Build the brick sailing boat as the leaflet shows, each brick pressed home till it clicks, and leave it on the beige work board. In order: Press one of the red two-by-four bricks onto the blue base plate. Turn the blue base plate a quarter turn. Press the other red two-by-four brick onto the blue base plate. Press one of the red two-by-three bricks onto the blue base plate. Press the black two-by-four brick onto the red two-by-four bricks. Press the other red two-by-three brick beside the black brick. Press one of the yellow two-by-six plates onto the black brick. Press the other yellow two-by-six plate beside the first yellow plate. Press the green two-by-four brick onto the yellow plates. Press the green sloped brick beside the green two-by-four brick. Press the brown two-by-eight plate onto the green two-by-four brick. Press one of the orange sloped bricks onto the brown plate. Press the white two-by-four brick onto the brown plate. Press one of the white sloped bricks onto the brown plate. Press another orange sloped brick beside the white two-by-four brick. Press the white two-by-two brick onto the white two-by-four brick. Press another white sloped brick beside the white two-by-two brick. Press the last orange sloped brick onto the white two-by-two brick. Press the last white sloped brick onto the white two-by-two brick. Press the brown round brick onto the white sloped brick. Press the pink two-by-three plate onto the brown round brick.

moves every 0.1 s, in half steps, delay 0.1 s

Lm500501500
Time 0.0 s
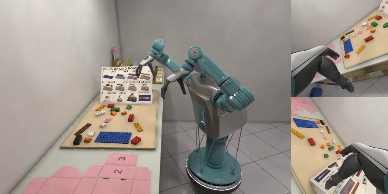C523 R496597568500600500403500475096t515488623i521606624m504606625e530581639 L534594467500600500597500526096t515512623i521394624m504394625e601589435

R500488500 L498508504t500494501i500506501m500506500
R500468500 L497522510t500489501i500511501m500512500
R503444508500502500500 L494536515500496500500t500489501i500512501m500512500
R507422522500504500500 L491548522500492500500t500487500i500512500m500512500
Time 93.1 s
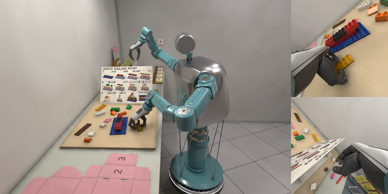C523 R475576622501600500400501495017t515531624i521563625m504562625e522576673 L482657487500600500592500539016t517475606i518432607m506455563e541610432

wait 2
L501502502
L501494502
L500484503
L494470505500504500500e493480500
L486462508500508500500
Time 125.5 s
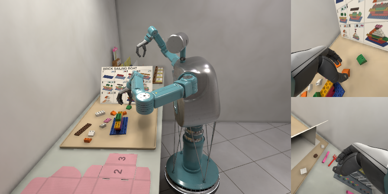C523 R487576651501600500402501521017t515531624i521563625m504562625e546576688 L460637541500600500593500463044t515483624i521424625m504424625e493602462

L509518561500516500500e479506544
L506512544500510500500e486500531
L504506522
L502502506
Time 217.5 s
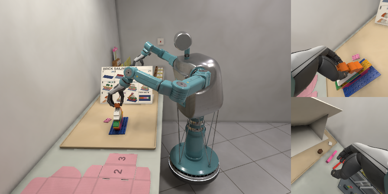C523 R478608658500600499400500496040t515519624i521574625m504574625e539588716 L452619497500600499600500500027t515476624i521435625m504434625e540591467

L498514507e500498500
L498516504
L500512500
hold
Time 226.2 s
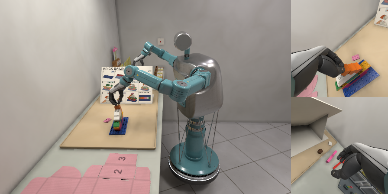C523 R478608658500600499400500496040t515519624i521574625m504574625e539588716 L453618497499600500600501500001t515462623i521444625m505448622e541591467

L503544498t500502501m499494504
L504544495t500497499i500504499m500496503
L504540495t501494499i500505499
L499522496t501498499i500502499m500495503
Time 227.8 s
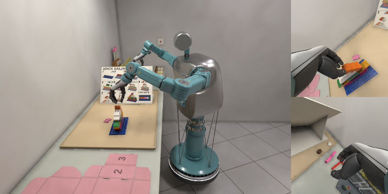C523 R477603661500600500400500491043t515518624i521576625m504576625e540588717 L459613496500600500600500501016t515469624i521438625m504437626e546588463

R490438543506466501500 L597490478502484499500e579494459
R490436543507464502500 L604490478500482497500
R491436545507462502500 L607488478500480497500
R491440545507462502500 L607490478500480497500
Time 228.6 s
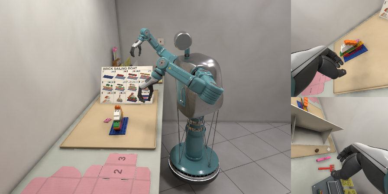C523 R473576680495600506419499441044t515517624i521576625m504576625e534581714 L502608487499600500596501528016t515469624i521438625m504437626e581589452

R491442540506468505500 L540496492
R491450535505472504500 L513498497
R494470522503484500500
hold
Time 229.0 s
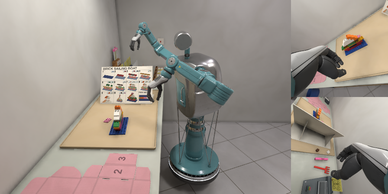C523 R471565688490599508435499424044t515517624i521576625m504576625e528574709 L510608485500600500595500531016t515469624i521438625m504437626e586589452

hold
hold
hold
B500500507
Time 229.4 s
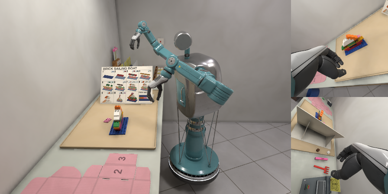C523 R471564689491599508435500424044t515517624i521576625m504576625e528574709 L509608485500600500595500531016t515469624i521438625m504437626e586589452

B500500520
B499499535
B499498548
B499498557
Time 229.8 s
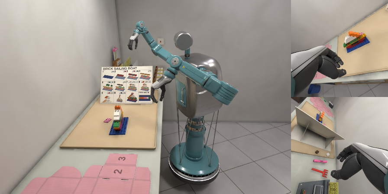C523 R464564679490599507441500419044t515517624i521576625m504576625e517574702 L518608479500600500592500539016t515469624i521438625m504437626e600589452

B499497564
B499497570
B499497572
B499498570
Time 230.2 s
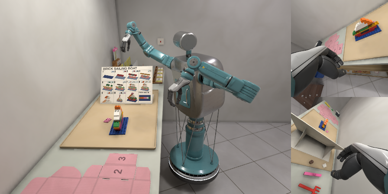C523 R449564651489599505459500409044t515517624i521576625m504576625e496574683 L543607466500600500582500557016t515469624i521438625m504437626e629589456

B499498565
B499498558
B499498548
B500498536
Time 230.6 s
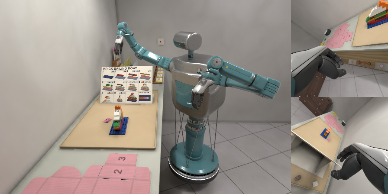C523 R441564621488599503477500403044t515517624i521576625m504576625e481574664 L568608458500600500570500572016t515469624i521438625m504437626e654589465

B500499522
B500500509
hold
L500500500
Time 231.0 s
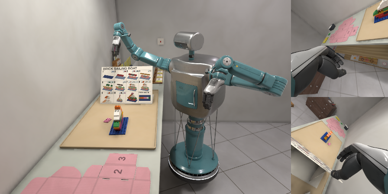C523 R439564613488599502483500402044t515517624i521576625m504576625e478574659 L576608457500600500565500576016t515469624i521438625m504437626e659589468

hold
hold
hold
R487500515500498500500
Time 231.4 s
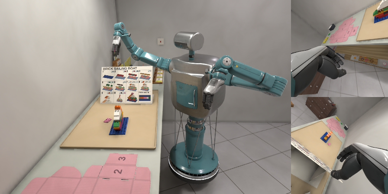C523 R439564613488599502483500402044t515517624i521576625m504576625e478574659 L576608457500600500566500575016t515469624i521438625m504437626e659589467

R470500533500494500500
R455500553500488503500e501480494
R443502564501480504500e508464491
R441512568501478504500e509454488
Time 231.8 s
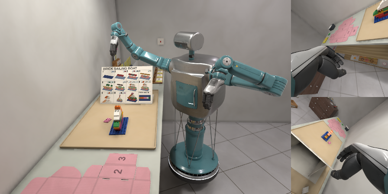C523 R430565623487599501492500400044t515517624i521576625m504576625e479570658 L576608457500600500566500575016t515469624i521438625m504437626e659589467

R444522566501478504500e509452478
R452542559501478504500e503472480
R461570548500476507500e493510498
R473596531500474507500e492548526
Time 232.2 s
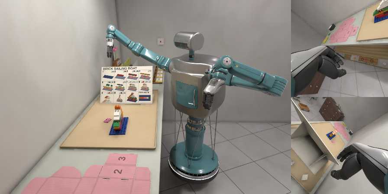C523 R420574635483599498509499400044t515517624i521576625m504576625e479565655 L576607457500600500566500575016t515469624i521438625m504437626e659589468

R487610515501474504500
R496610505501472504500
R501610502499472506500
R501610502498474504500
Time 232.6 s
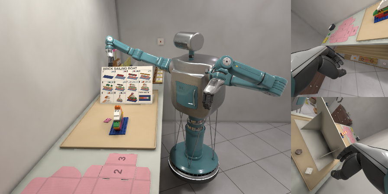C523 R418598637480598495529501404044t515517624i521576625m504576625e479580664 L576608457500600500566500576016t515469624i521438625m504437626e659589467

R501610502497474502500
R501610502498474504500
R501612502498474504500
R501604502498474504500
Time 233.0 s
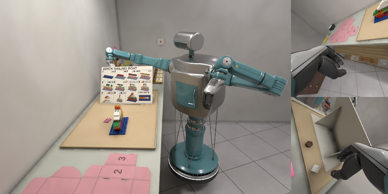C523 R418622637479597489547500412044t515517624i521576625m504576625e481589668 L576608457500600500566500575016t515469624i521438625m504437626e659589467

R500594500497476502500
R500576500497482502500
R498554501500488503500
R500532503500494503500
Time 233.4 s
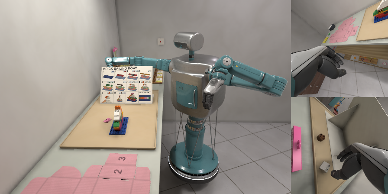C523 R418639637479597485559500419044t515517624i521576625m504576625e480592667 L576608457500600500566500575016t515469624i521438625m504437626e659589467

R500514500500498500500
hold
hold
hold
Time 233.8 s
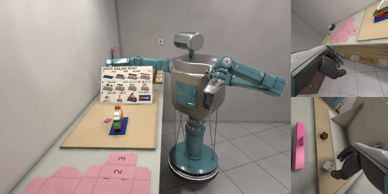C523 R418640637479597485560500420044t515517624i521576625m504576625e480593667 L576608457500600500566500575016t515469624i521438625m504437626e659589467

R501520502
R501540502
R502544503500502500500
R501536502t500503500i500497500m500497500
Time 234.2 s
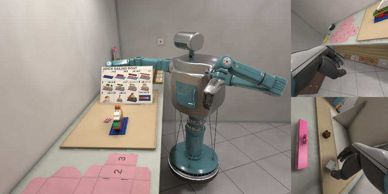C523 R418647638479597485560500420044t515517624i521576625m504576625e480594667 L576608457500600500566500575016t515469624i521438625m504437626e659589467

R501528502t500505500i500495500m500495500
R500520500m500495500
R500510500t500504500i500495500m500495500
Rt500503500i500495500m500495500
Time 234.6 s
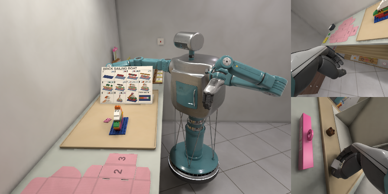C523 R419651638479597485559500419034t515522624i521571625m504571625e480595667 L576608457500600500566500575016t515469624i521438625m504437626e659589467

Rt500503500m500495500
Rt500503500i500495500m500495500
Rt500499500i500495500m500499500
Rt500501500i500499500m500499500
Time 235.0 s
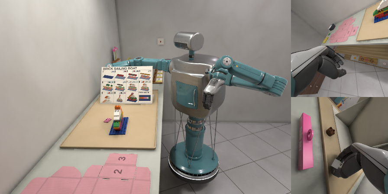C523 R419651638479597485559500419029t515523624i521567626m504567626e480595667 L576608457500600500566500576016t515469624i521438625m504437626e659589467

Rt500506499i500497499m500498499
R501498502t501513497i500494498m500496498
R501482502t501516497i500492498m500495498
R504460499i500492498m500495498
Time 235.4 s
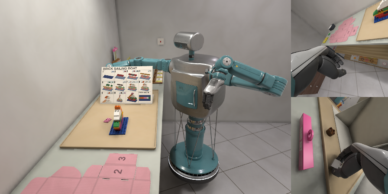C523 R419650638479597485559500419027t515524624i521567625m504567625e480595668 L576608457500600500566500575016t515469624i521438625m504437626e659589467

R518440497t501514497i500491498m500494498
R532428496
R542422495
R549422495
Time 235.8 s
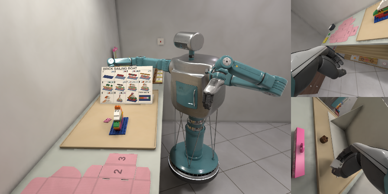C523 R425635637479597485559501419027t515525624i521566625m504566625e485593674 L576608457500600500566500576016t515469624i521438625m504437626e659589467

R554424494
R555428493
R548440493
R538454496
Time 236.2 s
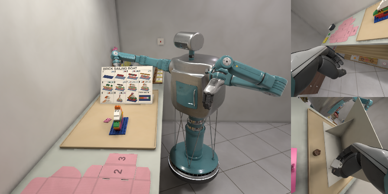C523 R436620636479597485559501419027t515525624i521566625m504566625e492593681 L576608457500600500566500576016t515469624i521438625m504437626e659589467

R519474498
hold
R500500500
R500500500
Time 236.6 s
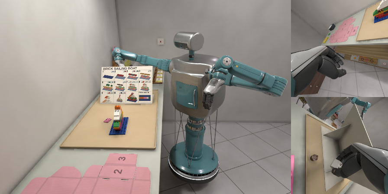C523 R439617636479597485559500419027t515525624i521566625m504566625e493593681 L576608457500600500566500575016t515469624i521438625m504437626e659589467

B500501499
B502506494
B506515485
B510525473
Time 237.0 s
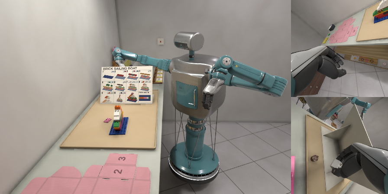C523 R441617637479597485557500418027t515525624i521566625m504566625e496593681 L574607455500600500567500574016t515469624i521438625m504437626e657589463

B514535463
B518544454
B521550447
B523555442
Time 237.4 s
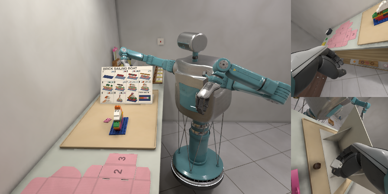C523 R454616638477597488546500411027t515525624i521566625m504566625e515593675 L561608441500600500577500564016t515469624i521438625m504437626e644589437

B524558439
B525559437
B525558438
B523555441
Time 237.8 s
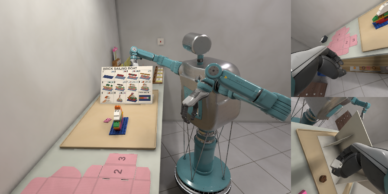C523 R473616638475597493528500404027t515525624i521566625m504566625e540593662 L540608423500600500588500548016t515469624i521438625m504437626e621589404

B521550446
B519545452
B515537460
B511528470
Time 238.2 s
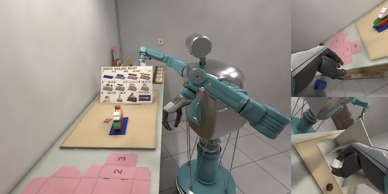C523 R488616635474597497513500401027t515525624i521566625m504566625e557593649 L521608412500600500594500534016t515469624i521438625m504437626e599589382

B507518481
B503508491
hold
hold
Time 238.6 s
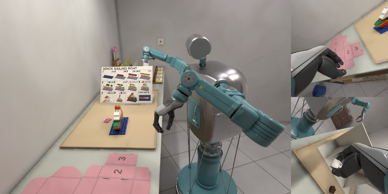C523 R491616634474597498509500400027t515525624i521566625m504566625e561593646 L516608411500600500595500531016t515469624i521438625m504437626e593589377

hold
hold
hold
hold
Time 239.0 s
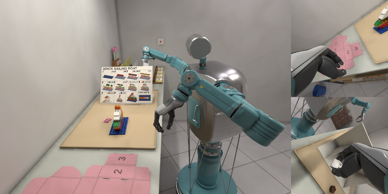C523 R491616635474597498509500400027t515525624i521566625m504566625e561593646 L517608411500600500595500531016t515469624i521438625m504437626e593589377

R500480500500502500500
R500456500500506500500
R500430500500514500500
R499410498500520500500
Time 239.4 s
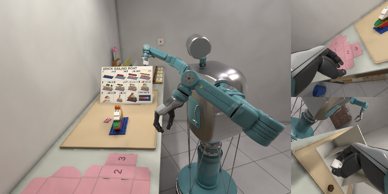C523 R491608635474597499504500400027t515525624i521566625m504566625e559592645 L517608411500600500595500531016t515469624i521438625m504437626e593589377

R500396497500524500500
R499394496500526500500
R498412491500524500500
R495432484500520500500e476472488
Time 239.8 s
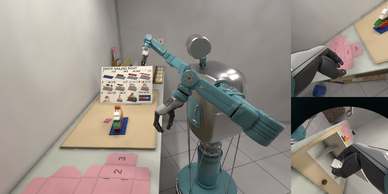C523 R491586634474597504486500401027t515525624i521566625m504566625e551587643 L517608411500600500595500531016t515469624i521438625m504437626e593589377

R494440479500516500500e483468488
R490450457500518500500e493472490
R481466426500524500500i499491497m501495499
R474488401500526500500
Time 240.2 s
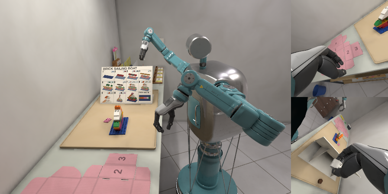C523 R488576624476597508471500404027t515525624i521566625m504566625e549582642 L517608411500600500595500531016t515469624i521438625m504437626e593589377

R473510392500528500500
R474522394498528501500
R472526395498528501500
R471528394498526501500
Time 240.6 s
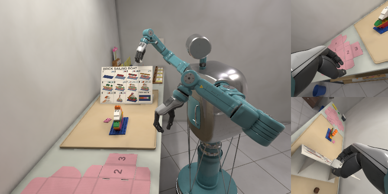C523 R482579602478597513452501413027t515525624i520566625m505566626e546581641 L517608411500600500595500531016t515469624i521438625m504437626e593589377

R471528391498526501500e473482485
R473526392498528501500e466472478
R471524394498528501500e457466470
R471526394498526501500e449462461
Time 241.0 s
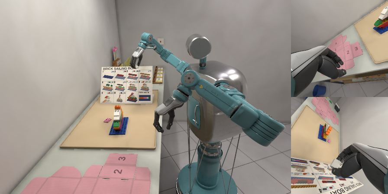C523 R476585579481597518435501424027t515525624i520566625m505566626e538576636 L517607411500600500595500531016t515469624i521438625m504437626e593589377

R471528394498526501500
R471526394498528501500
R471526394500528500500
R472526395498528501500
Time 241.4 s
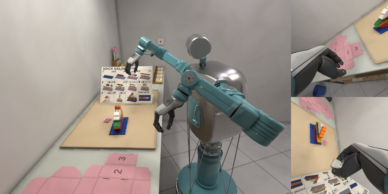C523 R470590556485596521421501439027t515525624i520566625m505566626e525567623 L517608411500600500595500531016t515469624i521438625m504437626e593589377

R472526395498528501500e440464410
R472526395498528501500e447464402
R473526392498528501500e453468393
R471524394498528501500
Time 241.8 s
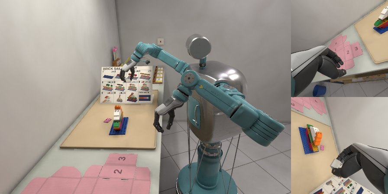C523 R464596533489596524410500457027t515525624i520566625m505566626e513559602 L517608411500600500595500531016t515469624i521438625m504437626e593589377

R472524395498526501500
R472526395500526500500
R472524395500528500500
R472528395498528501500e490510366
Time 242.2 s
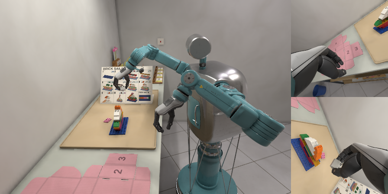C523 R458601511495597526403501477027t515525624i520566625m505566626e506559574 L517608411500600500595500531016t515469624i521438625m504437626e593589377

R473530397500526503500e503516364
R476534410500524503500e506532374
R479540427498520501500e503550396
R486540453498514501500e500548432
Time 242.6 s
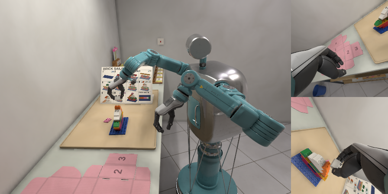C523 R453608491499597526400500496027t515525624i520566625m505566626e507566547 L517608411500600500595500531016t515469624i521438625m504437626e593589377

R493538478500510500500e499542466
R498524494e495526491
Re496512501
R500502500500500503500
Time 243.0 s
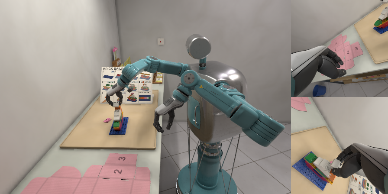C523 R452614488501597526400501500027t515525624i520566625m505566626e506572543 L517607411500600500595500531016t515469624i521438625m504437626e593589377

hold
hold
hold
R501506502502496499500
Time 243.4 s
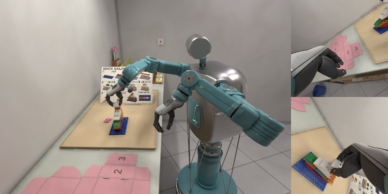C523 R452614488500597526400499500027t515525624i520566625m505566626e506572543 L517608411500600500595500531016t515469624i521438625m504437626e593589377

R500514503505494496500
R500522503e493520500
R498524501e491528505
R500522503e492518506
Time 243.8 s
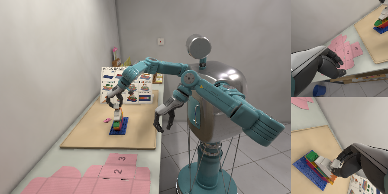C523 R452618489500596528400501498027t515525624i520566625m505566626e505576543 L517608411500600500595500531016t515469624i521438625m504437626e593589377

R501518504
R501514502
R500512500
hold
